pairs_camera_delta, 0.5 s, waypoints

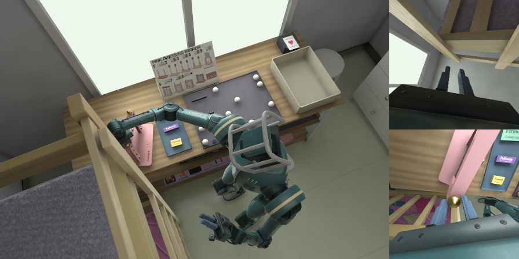R -373 79 1647, 6 41 91, 78 -59 21, 35. L 36 355 1192, -72 -48 -49, 21 52 -83, 20. Base. Camera 1800, -6 -41 -91

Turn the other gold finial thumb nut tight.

R: position x=+0 y=+0 z=+0 rotation rx=-3.8 ry=-25.9 rz=-57.5 | base forward=+0 left=+0 turn_left=+0.0
